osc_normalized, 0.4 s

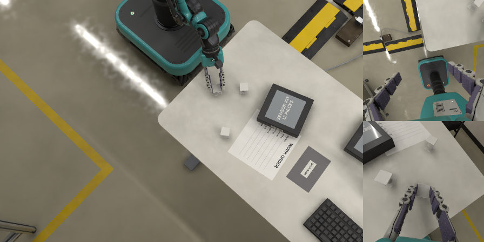R 615 -294 47, 46 -36 -82, -61 -79 0, 33. L 517 72 247, 0 0 -100, 0 -100 0, 116. Camera 1088 -754 1779, -26 15 -95, 73 68 -10

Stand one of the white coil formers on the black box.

[0.189, 0.057, 0.313, 0.002, 0.006, 0.058, 0.62, -0.002, 0.000, 0.001, 0.000, 0.000, 0.000, -1.00]
